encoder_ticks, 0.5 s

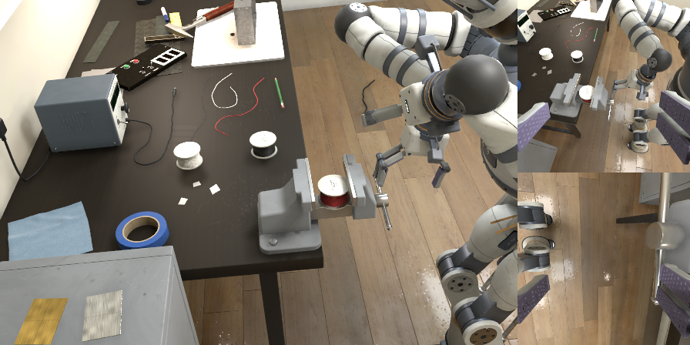R joints 123 9 83 137 -98 -86 -142, 247 -6 793, 25 2 -97, 97 2 25, 120. L joints 150 72 99 98 147 92 -29, 321 223 1137, 12 -77 -63, -98 -17 3, 120. Torso joints 386. Camera 527 970 1639, 3 -78 -62, -99 4 -10
3451,2147,2988,3610,933,1075,432,120,3755,2872,3178,3162,3719,3093,1715,120,386

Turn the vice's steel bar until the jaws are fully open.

3315,2087,2814,3527,729,1118,468,120,3754,2871,3178,3161,3719,3093,1715,120,386
